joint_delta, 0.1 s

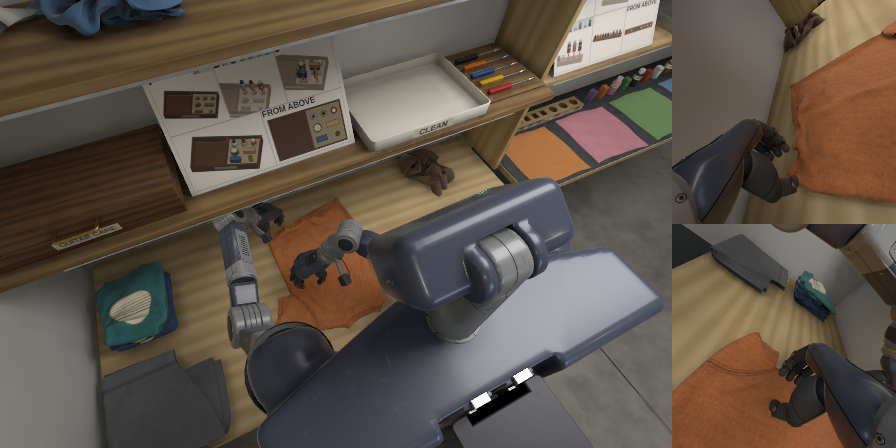R joints 8 22 -52 90 36 -71 -30, 393 85 76, 0 0 -100, 26 96 0, 37, tips 15 21 124, 21 72 125, 4 73 125, -12 73 122, -28 74 109. L joints 15 46 -30 46 55 -64 -65, 633 120 64, 9 -2 -100, -47 88 -5, 37, tips 15 -21 124, 21 -72 125, 4 -73 125, -12 -73 121, -27 -75 109. Torso joints 678. Base. Camera -43 194 1063, 50 -22 -84, -43 -90 -1

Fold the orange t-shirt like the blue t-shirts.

R430534488467521519512501t500499501m500500500r500500500l500500500 L506505495491513477437499t500500500i500500500m500500500r500500500l500501500 B500500500
